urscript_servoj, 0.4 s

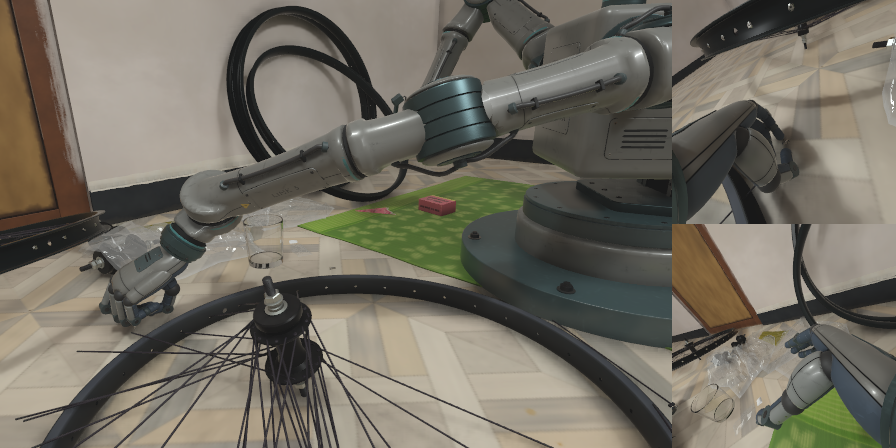R joints 151 38 -8 130 -51 47 44, 541 -211 177, 46 74 -49, 84 -54 -1, 93, tips 15 -10 122, 21 103 119, 4 105 123, -13 105 119, -28 102 98. L joints 78 23 73 32 54 47 -117, 778 304 8, 16 -13 -98, -76 -65 -4, 2, tips 18 -33 104, 18 -64 105, 6 -36 86, -8 -32 78, -18 -32 70. Torso joints 13. Camera 388 819 344, 16 -94 -31, -99 -16 -2
servoj([2.6282, 0.6687, -0.1427, 2.2618, -0.8814, 0.8123, 0.7605]) # right
rq_move(0) # right
set_thumb([0.015, -0.010, 0.122]) # right
set_index([0.021, 0.103, 0.119]) # right
set_middle([0.004, 0.105, 0.123]) # right
set_ring([-0.013, 0.105, 0.119]) # right
set_little([-0.028, 0.102, 0.098]) # right
servoj([1.3636, 0.3938, 1.2796, 0.5647, 0.9415, 0.8151, -2.0386]) # left
rq_move(249) # left
set_thumb([0.018, -0.033, 0.104]) # left
set_index([0.018, -0.064, 0.105]) # left
set_middle([0.006, -0.036, 0.086]) # left
set_ring([-0.008, -0.032, 0.078]) # left
set_little([-0.018, -0.032, 0.070]) # left
set_torso([0.013])

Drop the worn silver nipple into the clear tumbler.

servoj([1.3464, 0.3998, 1.3157, 0.5327, 1.0045, 0.7451, -2.1634]) # left
set_thumb([0.017, -0.033, 0.103]) # left
set_index([0.018, -0.063, 0.105]) # left
set_middle([0.006, -0.036, 0.087]) # left
set_ring([-0.008, -0.032, 0.077]) # left
set_little([-0.018, -0.032, 0.071]) # left
